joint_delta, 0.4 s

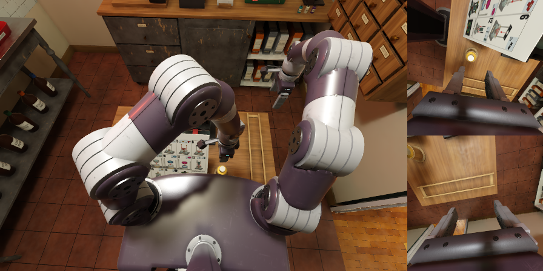R joints 12 33 26 71 0 50 78, 523 -284 312, 0 0 -100, 100 0 0, 83. L joints -50 16 38 104 -2 22 -33, 272 -61 255, 1 1 -100, 100 8 1, 47. Torso joints 836. Base. Head 3 63. Camera 5 1 932, 45 2 -89, 5 -100 0

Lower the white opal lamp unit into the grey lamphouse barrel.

R500499500501500500500500 L474644550412528391664500 B500500500 E500500
